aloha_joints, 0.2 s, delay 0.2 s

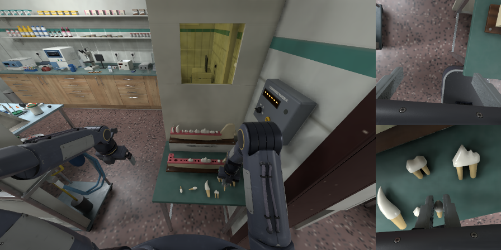R joints -20 51 -35 106 15 33 -2, 429 -220 46, -9 4 -100, -25 -97 -2, 14. L joints 2 8 -9 107 -20 52 -3, 424 330 263, 17 0 -98, 0 -100 0, 110. Torso joints 564. Base. Camera 59 1 790, 78 1 -62, 1 -100 0
[0.042, 0.140, -0.166, 1.868, -0.350, 0.914, -0.051, 1.00, -0.345, 0.887, -0.604, 1.855, 0.261, 0.578, -0.042, 0.13, 0.564, 0.000, 0.000, 0.000]

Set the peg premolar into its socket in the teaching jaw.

[0.042, 0.140, -0.166, 1.867, -0.350, 0.914, -0.051, 1.00, -0.427, 0.796, -0.529, 1.972, 0.223, 0.343, -0.130, 0.09, 0.563, 0.000, 0.000, 0.000]
